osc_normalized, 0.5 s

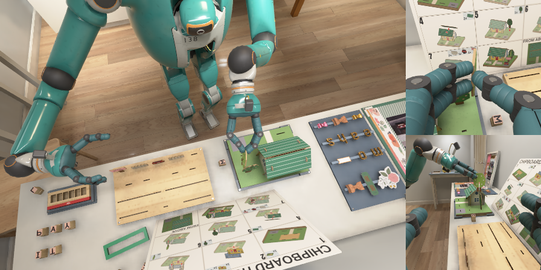R 396 -449 1005, 41 91 6, 91 -41 5, 104, tips 0 -61 146, 12 60 147, -12 60 147. L 560 -86 996, 79 -37 -48, -45 -89 -6, 0, tips 0 7 145, 12 -8 146, -12 -8 146. Base. Camera 657 -251 1524, -33 14 -93, 47 88 -3

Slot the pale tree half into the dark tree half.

[0.000, 0.000, 0.000, 0.000, 0.000, 0.000, -0.65, 0.000, 0.000, 0.000, 0.000, 0.000, 0.000, 0.000, 0.000, 0.000, 0.137, 0.136, -0.045, -0.011, 0.004, 0.464, 1.00, 0.000, 0.000, 0.000, 0.000, 0.000, 0.000, 0.000, 0.000, 0.000, 0.000, 0.000, 0.000]
